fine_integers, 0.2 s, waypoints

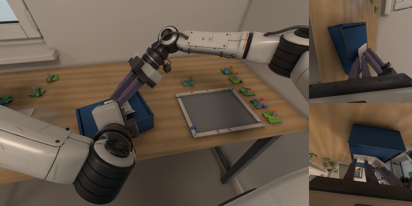R 523 -40 91, -7 77 -64, -100 -9 0, 30. L 448 -42 97, 82 -17 -55, 57 6 82, 8. Base. Camera 145 -30 440, 65 -26 -71, -37 -93 0
52302,-4030,9066,-17884,16308,8389,2992,44811,-4217,9749,16043,15589,6689,815,0,0,0

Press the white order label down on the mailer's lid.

52299,-4100,8648,-17936,16351,8342,3000,44796,-4218,9800,16069,15583,6687,1511,5,2,1
